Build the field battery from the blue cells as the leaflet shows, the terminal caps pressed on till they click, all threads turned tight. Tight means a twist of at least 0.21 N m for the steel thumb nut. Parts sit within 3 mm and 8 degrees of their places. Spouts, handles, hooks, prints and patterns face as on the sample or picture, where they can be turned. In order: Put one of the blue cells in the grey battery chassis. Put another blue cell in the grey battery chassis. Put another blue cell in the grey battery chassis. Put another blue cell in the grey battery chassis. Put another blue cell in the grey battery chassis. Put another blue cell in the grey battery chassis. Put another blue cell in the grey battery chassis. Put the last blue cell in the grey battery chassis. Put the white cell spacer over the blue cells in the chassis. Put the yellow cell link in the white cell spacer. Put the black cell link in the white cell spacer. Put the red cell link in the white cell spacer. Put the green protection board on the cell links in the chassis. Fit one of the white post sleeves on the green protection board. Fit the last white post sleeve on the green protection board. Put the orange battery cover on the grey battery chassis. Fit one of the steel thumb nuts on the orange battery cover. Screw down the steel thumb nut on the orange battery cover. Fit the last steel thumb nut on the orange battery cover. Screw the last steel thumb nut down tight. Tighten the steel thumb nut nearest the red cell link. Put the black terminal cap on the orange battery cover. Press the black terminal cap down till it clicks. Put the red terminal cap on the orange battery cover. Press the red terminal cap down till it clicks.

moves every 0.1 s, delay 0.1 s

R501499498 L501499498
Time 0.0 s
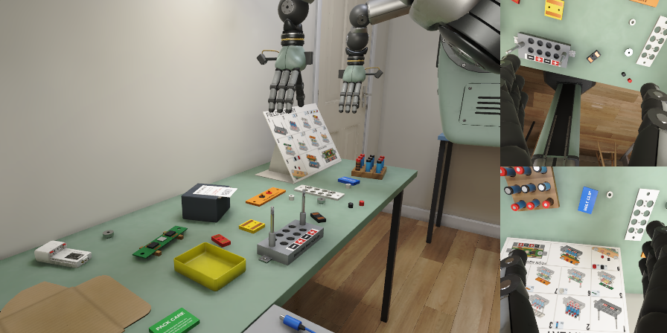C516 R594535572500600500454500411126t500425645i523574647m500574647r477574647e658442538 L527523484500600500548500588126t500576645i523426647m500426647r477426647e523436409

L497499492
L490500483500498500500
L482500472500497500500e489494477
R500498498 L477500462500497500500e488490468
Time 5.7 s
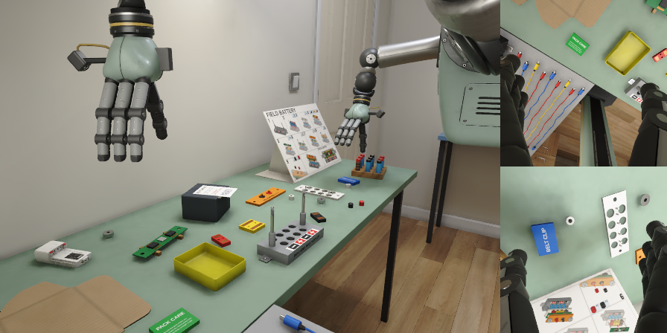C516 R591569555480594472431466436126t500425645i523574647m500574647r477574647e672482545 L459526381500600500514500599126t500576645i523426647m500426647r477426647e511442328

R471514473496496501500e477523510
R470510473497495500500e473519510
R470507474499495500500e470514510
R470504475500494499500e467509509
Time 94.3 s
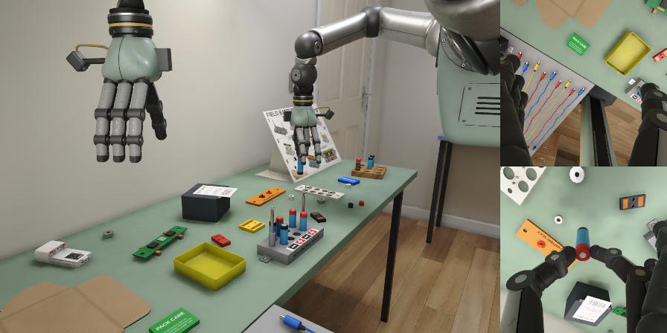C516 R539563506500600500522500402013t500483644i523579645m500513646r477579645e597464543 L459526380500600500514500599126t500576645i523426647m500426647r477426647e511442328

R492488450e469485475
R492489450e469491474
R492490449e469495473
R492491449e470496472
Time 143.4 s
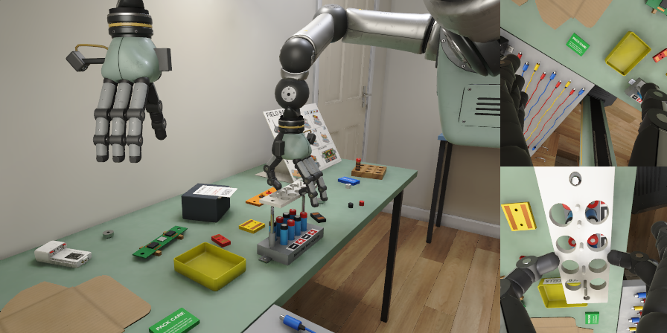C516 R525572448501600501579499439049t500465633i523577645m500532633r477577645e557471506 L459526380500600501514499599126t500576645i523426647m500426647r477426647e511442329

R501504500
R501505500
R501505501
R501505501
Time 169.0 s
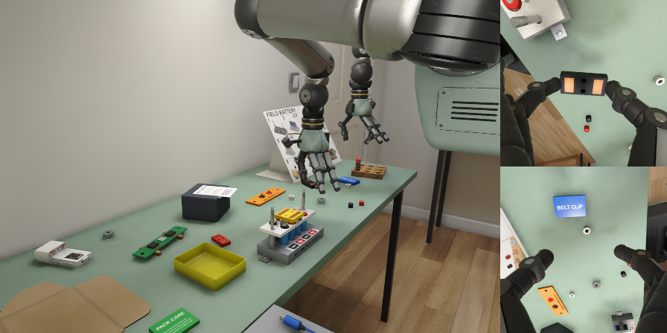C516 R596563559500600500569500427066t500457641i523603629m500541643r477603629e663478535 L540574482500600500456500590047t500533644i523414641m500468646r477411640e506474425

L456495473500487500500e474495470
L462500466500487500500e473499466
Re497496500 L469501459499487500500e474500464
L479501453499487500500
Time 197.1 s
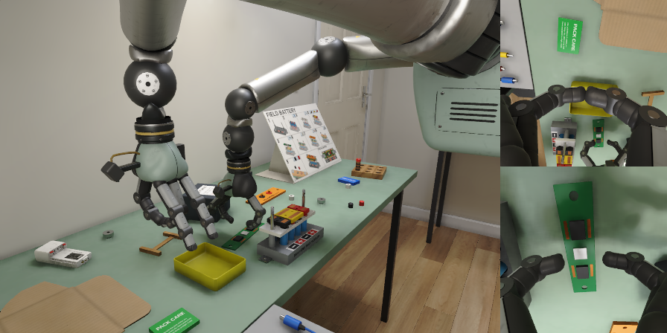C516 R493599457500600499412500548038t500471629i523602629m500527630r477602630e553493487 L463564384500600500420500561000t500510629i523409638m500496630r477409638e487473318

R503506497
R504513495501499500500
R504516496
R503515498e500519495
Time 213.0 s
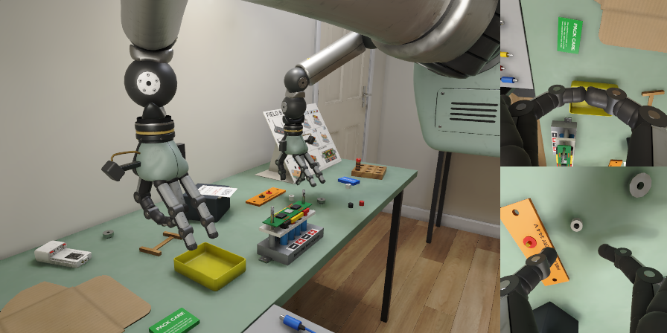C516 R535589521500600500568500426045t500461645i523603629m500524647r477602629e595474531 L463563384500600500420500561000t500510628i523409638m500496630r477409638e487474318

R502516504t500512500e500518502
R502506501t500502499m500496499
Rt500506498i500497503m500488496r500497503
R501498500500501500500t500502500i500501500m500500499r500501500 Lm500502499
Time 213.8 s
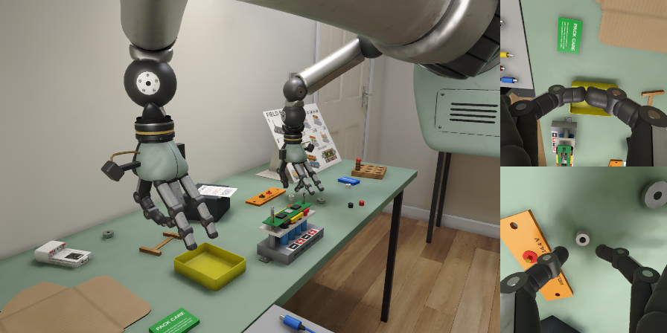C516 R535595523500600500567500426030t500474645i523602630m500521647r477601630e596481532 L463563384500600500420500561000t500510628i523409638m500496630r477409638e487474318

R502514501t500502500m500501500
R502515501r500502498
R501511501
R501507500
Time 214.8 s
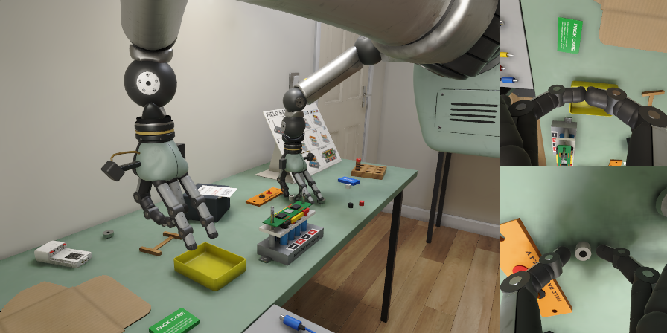C516 R535603523500600500567500426028t500476645i523601630m500522646r477601631e594486532 L463563384500600500420500561000t500510628i523409638m500496630r477409638e487474318

Rt500505500
Rt500505500m500495500
Rt500505500m500495500
Rt500505500m500495500
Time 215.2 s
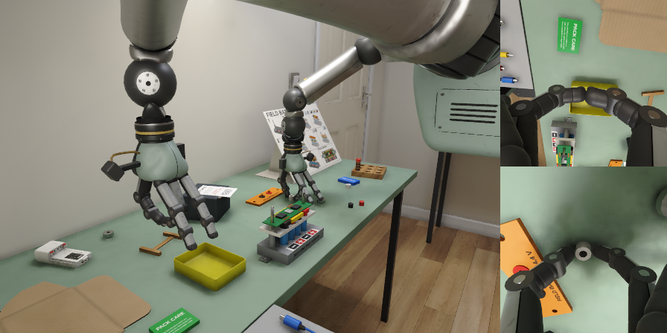C516 R535603523500600500567500426018t500481645i523601630m500517646r477600631e594486532 L463563384500600500420500561000t500510628i523409638m500496630r477409638e487474318

Rt500501499m500498499
Rt500505498i500499500m500492497r500501499
Rt500509496i500496503m500486494r500497502
Rt500510496i500494505m500484493r500494505
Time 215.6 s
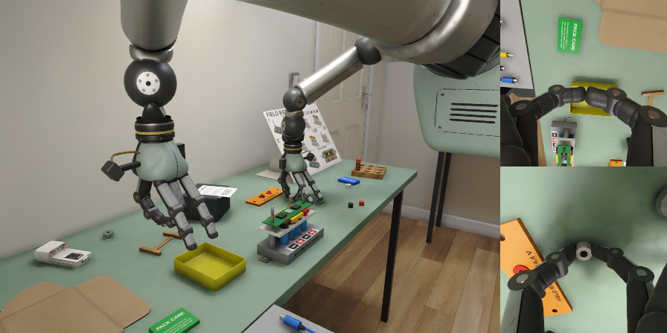C516 R535603523500600500567500426015t500483645i523601631m500515647r477600631e594486532 L463563384500600500420500561000t500510628i523409638m500496630r477409638e487474318

R501494500500499500500t500511496i500494505r500493505
R501485499i500496503m500485494r500495504
R501477491500499501500i500496502r500496503
R501473479500498501500i500497502
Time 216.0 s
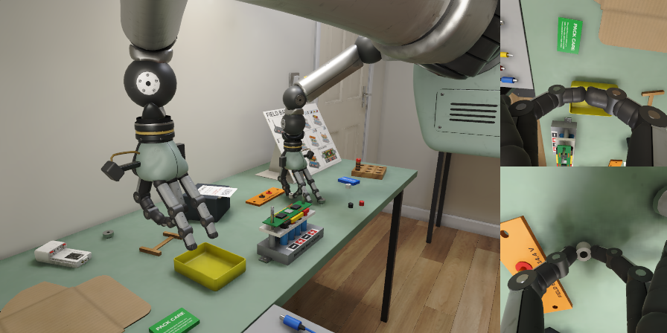C516 R535600523500600500568500426012t500484644i523592638m500514646r477591639e595484532 L463563384500600500420500561000t500510628i523409638m500496630r477409638e487474318

R501472469500497500500i500497502
R502474461500497499500i500495503r500499500
R501476456500496500500i500496502e488485492 Lm500501499
R501478454500496500500
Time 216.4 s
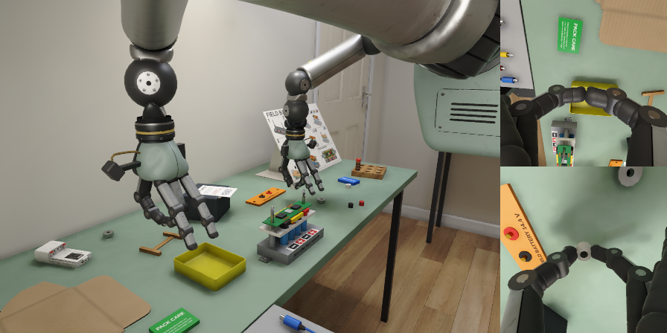C516 R535588511500600500571500429012t500485644i523588640m500514646r477589640e595478531 L463563384500600500420500561000t500510628i523409638m500496630r477409638e487474318

R502479453499496500500i500497501r500496502
R502480453499496500500i500496502r500494503
R502479453500497500500i500495502r500494504 Lm500502499
R502480453500497500500i500495502r500495503
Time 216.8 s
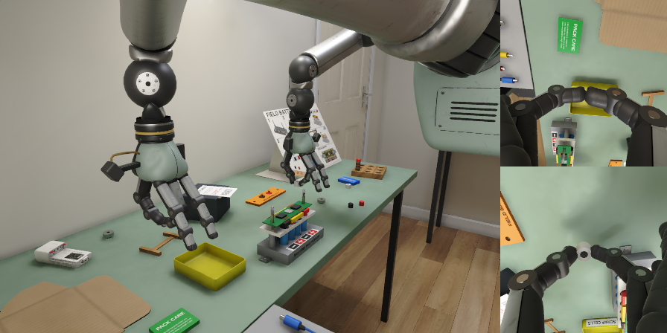C516 R535579490499600500575501434012t500485644i523583643m500514646r477585642e589472527 L463563384500600500420500561000t500510628i523409638m500495630r477409638e487473318

R501480454499496500500e479487481
R502480456499496500500i500497501r500499500
R502483462500497500500
R502487471500498500500r500499500
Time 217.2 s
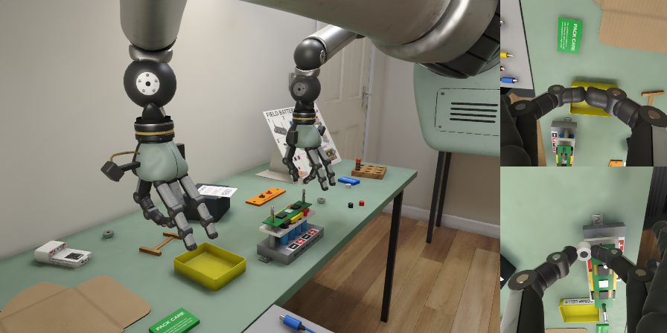C516 R535570470499600500578501438012t500485644i523579644m500514646r477581644e580467519 L463563384500600500420500561000t500510628i523409638m500495630r477409638e487473318

R502492484
R501497495r500497501
hold
hold
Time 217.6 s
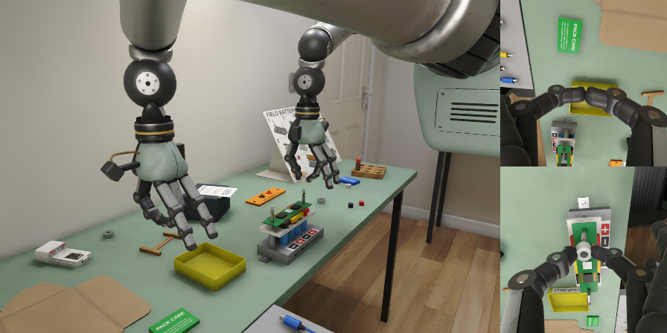C516 R535567462500600501579501439012t500485644i523577645m500514646r477580644e576465515 L463563384500600500420500561000t500510628i523409638m500495630r477409638e487473318

hold
R502501500 Lm500503499
R502503500
R501505500
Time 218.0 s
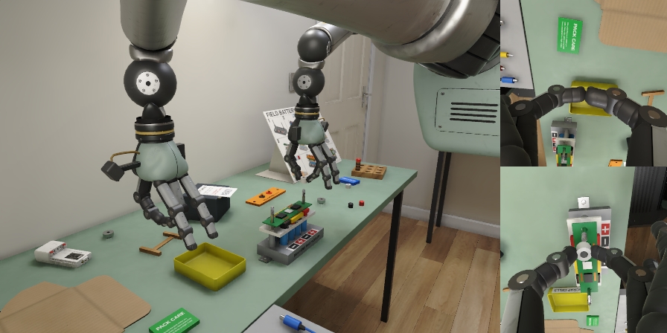C516 R535567462500600500579500439012t500485644i523577645m500514646r477578645e576465515 L463563384500600500420500561000t500510628i523409638m500495630r477409638e487473318

R501505501
R502505501
R502505500
R502505500
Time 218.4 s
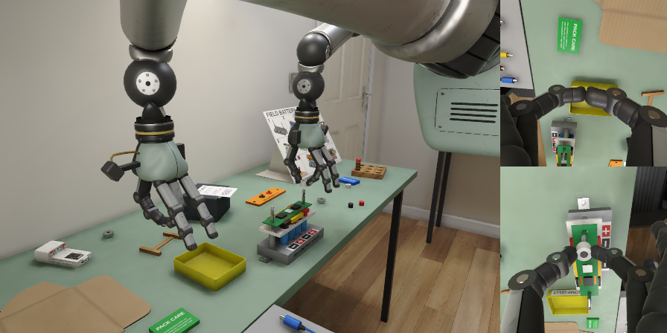C516 R535569462500600500579500439012t500485644i523577645m500514646r477578645e575467515 L463563384500600500420500561000t500510628i523409638m500496630r477409638e487473318

R502504500
R501504500
R501505500
R502505500
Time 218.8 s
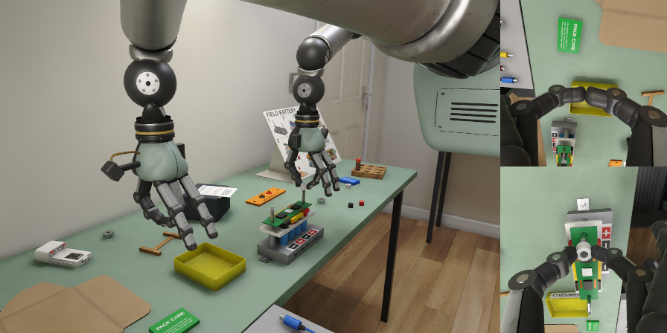C516 R535572462500600500579500439012t500485644i523577645m500514646r477578645e574468515 L463563384500600500420500561000t500510628i523409638m500496630r477409638e487473318

R502505500
R501505500
R501505500
R501504500
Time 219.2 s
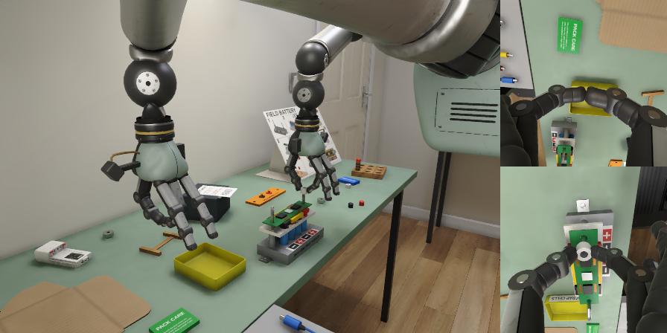C516 R535574462500600500579500439012t500485644i523577645m500514646r477578645e574470515 L463563384500600500420500561000t500510628i523409638m500496630r477409638e487473318

R501504500
R502505501 Lm500502499
R502506501
R501505500
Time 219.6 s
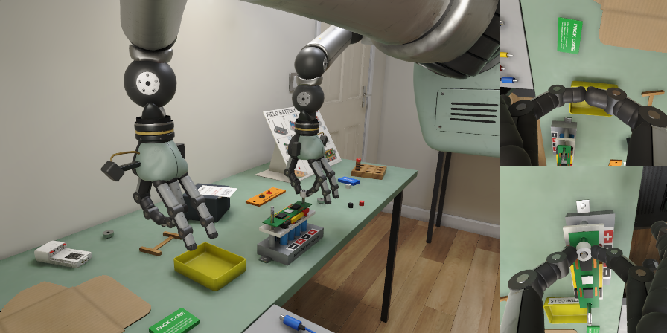C516 R535576462500600500579500439012t500485644i523577645m500514646r477578645e573472515 L463563384500600500420500561000t500510628i523409638m500496630r477409638e487473318

R501504500
R501504500500499500500
R502505500
R502505500
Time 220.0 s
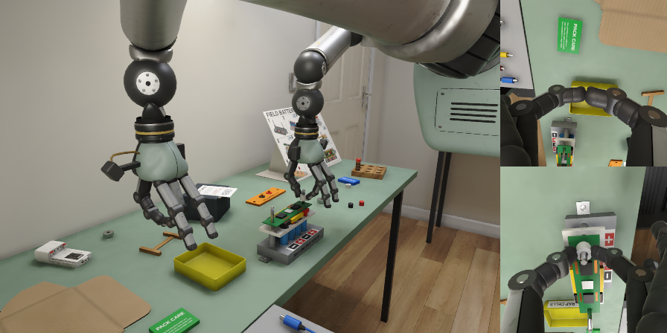C516 R535579462500600500580500440012t500485644i523577645m500514646r477578645e573473515 L463563384500600500420500561000t500510628i523409638m500496630r477409638e487473318

R501505500
R501503500
hold
hold
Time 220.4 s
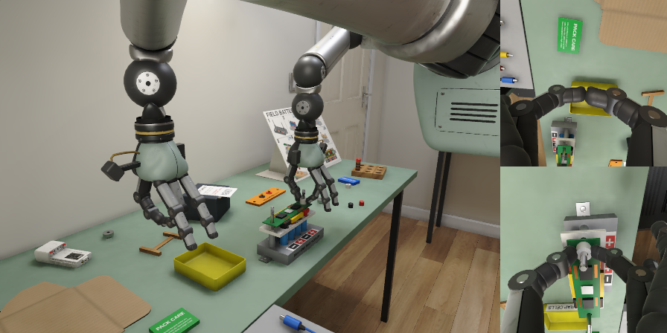C516 R535581462500600500580500440012t500485644i523577645m500514646r477578645e572475515 L463563384500600500420500561000t500510628i523409638m500496630r477409638e487473318

hold
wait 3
Rt500508497m500487495
Rt500503499m500495498
Rt500499500m500501500
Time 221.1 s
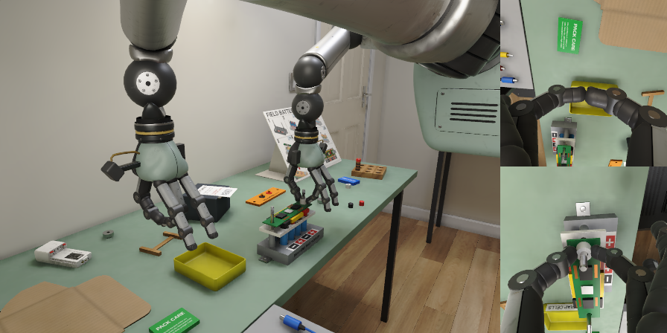C516 R535581462500600500580500440012t500485644i523577645m500514646r477578645e572475515 L463563384500600500420500561000t500510628i523409638m500496630r477409638e487473318

hold
Rt500499500
Rt500499500m500501500
Rt500497500i500502499m500502500r500502499
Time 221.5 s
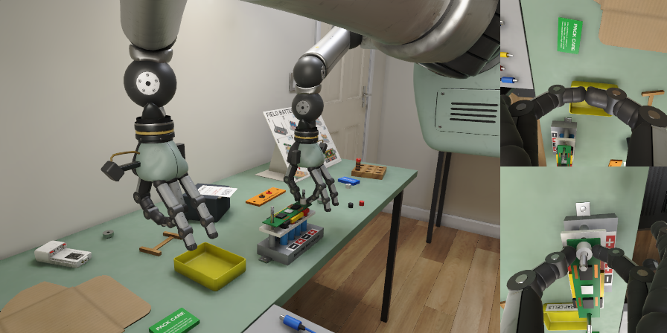C516 R535581462500600500580500440016t500483645i523577645m500516646r477578645e572475515 L463563384500600500420500561000t500510628i523409638m500496630r477409638e487473318

Rt500493500i500508496m500506500r500508496
Ri500516491r500516491
Ri500515492r500517490
Rt500498500i500516490r500515490
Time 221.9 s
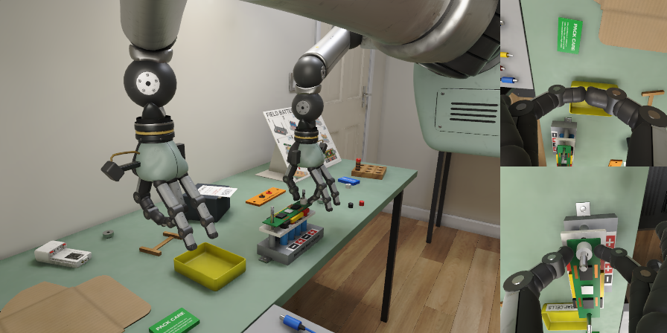C516 R535581462500600500580500440025t500478645i523584642m500520646r477585642e572475515 L463563384500600500420500561000t500510628i523409638m500496630r477409638e487473318

Ri500511492r500511492
R502499500i500507494
R502492500i500503497r500504496
R502482501i500504496
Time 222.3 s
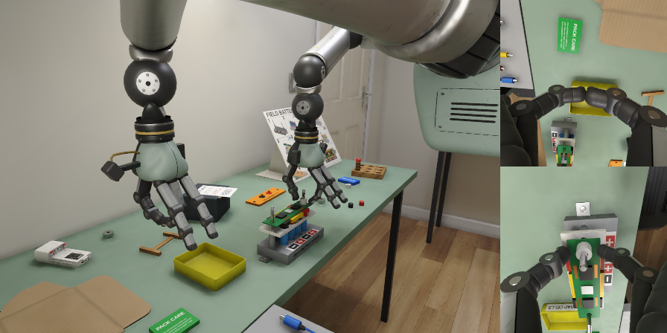C516 R535581462500600500580500440028t500476645i523599632m500522647r477601631e572475515 L463563384500600500420500561000t500510628i523409638m500496630r477409638e487473318

R504474505i500504496r500501499e509480504 Lm500501498
R508470512r500504496 Lt500499499
R516481525r500504496 Lm500501499
R524496538 Lm500502499
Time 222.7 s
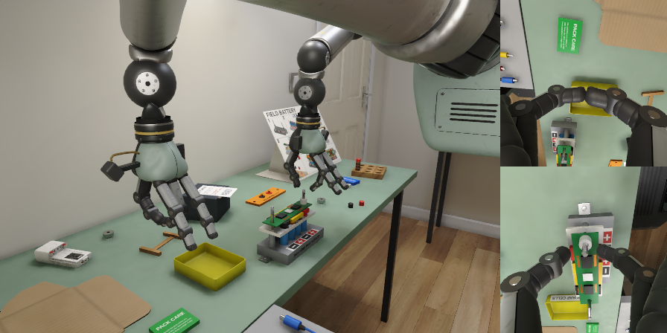C516 R536573463499600500580501440028t500476645i523598633m500522647r477599632e577467517 L463563384500600500420500561000t500510628i523409638m500495630r477409638e487473318

R527506544i500506494r500504496
R527510544r500504496
R527512542r500504496e539505522
R526512541i500504496 Lt500499500
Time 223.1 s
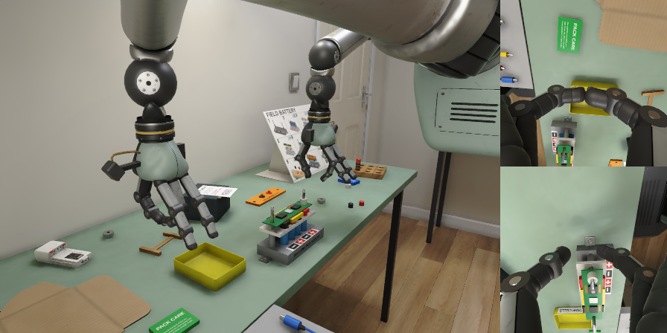C516 R546572479499600500580500440028t500476645i523598633m500522647r477600632e594468529 L463563384500600500420500561000t500510628i523409638m500495630r477409638e487473318

R526512541
R526513541
R527513543
R527513543e538507508
